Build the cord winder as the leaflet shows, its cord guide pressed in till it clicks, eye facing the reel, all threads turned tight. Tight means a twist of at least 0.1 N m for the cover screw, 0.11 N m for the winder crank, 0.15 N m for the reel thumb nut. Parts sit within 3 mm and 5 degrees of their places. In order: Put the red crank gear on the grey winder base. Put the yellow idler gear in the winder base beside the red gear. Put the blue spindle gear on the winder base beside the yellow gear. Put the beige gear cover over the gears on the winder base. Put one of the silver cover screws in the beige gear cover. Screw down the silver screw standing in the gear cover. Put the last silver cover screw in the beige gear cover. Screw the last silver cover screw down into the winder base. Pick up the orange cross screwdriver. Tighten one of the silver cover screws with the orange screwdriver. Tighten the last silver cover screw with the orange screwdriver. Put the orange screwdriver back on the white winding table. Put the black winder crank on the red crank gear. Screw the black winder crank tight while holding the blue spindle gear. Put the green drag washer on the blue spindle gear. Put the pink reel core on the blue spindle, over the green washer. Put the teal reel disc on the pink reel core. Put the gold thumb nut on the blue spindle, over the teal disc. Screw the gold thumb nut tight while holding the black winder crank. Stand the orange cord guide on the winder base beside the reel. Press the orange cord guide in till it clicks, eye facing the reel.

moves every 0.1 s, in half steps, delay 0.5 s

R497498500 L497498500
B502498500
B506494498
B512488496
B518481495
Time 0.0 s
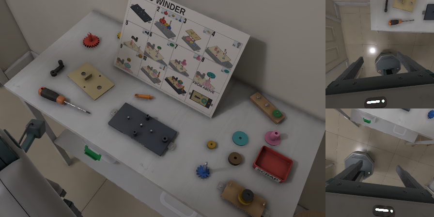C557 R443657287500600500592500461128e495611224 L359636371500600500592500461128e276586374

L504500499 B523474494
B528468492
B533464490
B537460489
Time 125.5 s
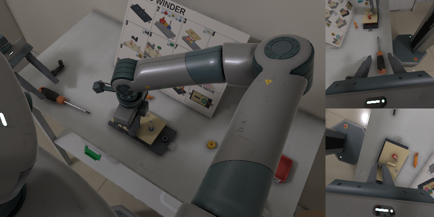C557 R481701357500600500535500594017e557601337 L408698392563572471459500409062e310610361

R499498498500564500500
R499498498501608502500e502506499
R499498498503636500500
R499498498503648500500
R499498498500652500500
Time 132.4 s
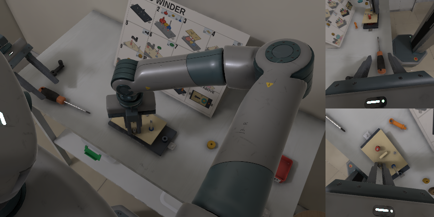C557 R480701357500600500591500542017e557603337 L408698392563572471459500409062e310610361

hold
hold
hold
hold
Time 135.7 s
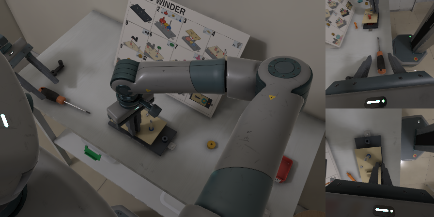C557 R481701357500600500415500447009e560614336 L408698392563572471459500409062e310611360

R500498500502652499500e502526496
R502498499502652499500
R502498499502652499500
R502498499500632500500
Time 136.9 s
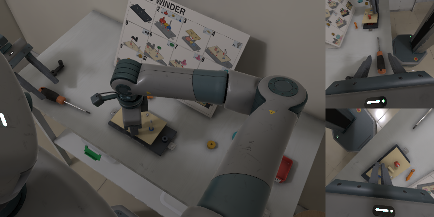C557 R480701357500600500489500599009e562625333 L408698392563572471459500409062e310610361

hold
hold
R499498498500480500500
R500498497500438500500e495480506
R502498499500396500500
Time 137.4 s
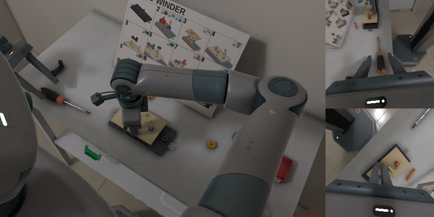C557 R480701357500600500490500600019e562625333 L408698392563572471459500409062e310610361

R502498499501366502500
R500498497500354500500
R500498497501350502500e495472506
R500498497500350500500
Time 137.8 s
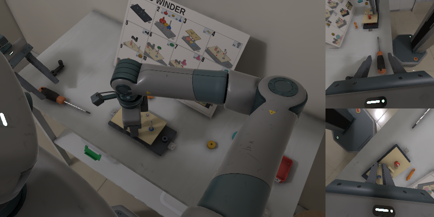C557 R480701357500600499485501599017e561624334 L408698392563572471459500409062e310610361

R500498497500348500500
R500498497500348500500e495470506
R500498497500348500500
R500498497500348500500
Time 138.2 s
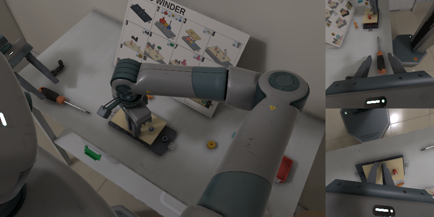C557 R481701357500600500419500559017e561620335 L408698392563572471459500409062e310610361

R500498497500348500500
R500498497500348500500
R500500497500350500500e493478505
R500498500500350500500
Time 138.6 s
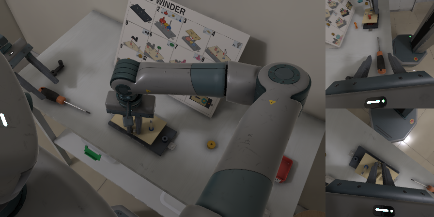C557 R480701357501600500402501481017e560615335 L408698392563572471459500409062e310610361

R500498500500348500500
R500498497500348500500
R500498497498348501500e491478504
R500498497500348500500 Le501502502
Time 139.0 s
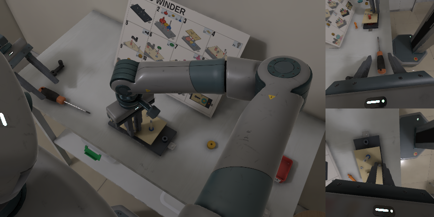C557 R481701357501600500447501415017e560612336 L408698392563572471459500409062e310610361

R500498497500348500500
R500498497500348500500
R500498497500348500500
R500498497500348500500
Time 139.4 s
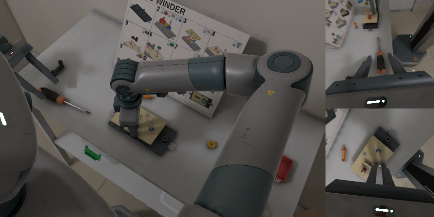C557 R480701357500600501516500401017e559608336 L408698392563572471459500409062e310610361

R500498497500350500500
R500498497499350498500
R500498497500348500500e491482504
R500498497500348500500
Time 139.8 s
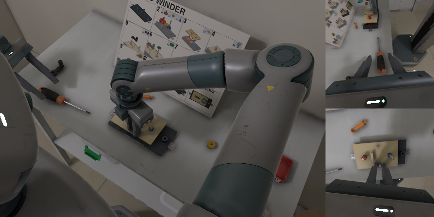C557 R480701357500600500588500453017e558605337 L408698392563572471459500409062e310610361

R502498499500348500500
R500498497502370499500
R500500497502412499500
hold
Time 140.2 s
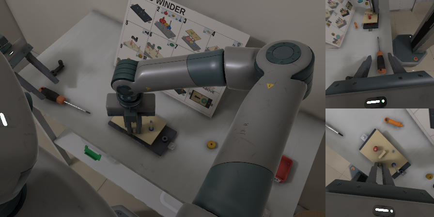C557 R480701357500600500597500522017e557603337 L408698392563572471459500409062e310610361

R500498497500482500500
hold
hold
hold
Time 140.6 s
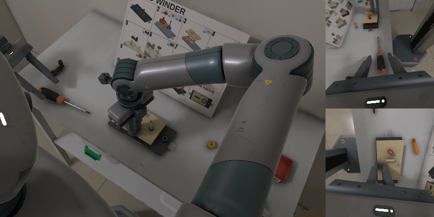C557 R481701357500600500554500584017e556601338 L408698392563572471459500409062e310610361

hold
R502500499
R502502499500500500483
hold
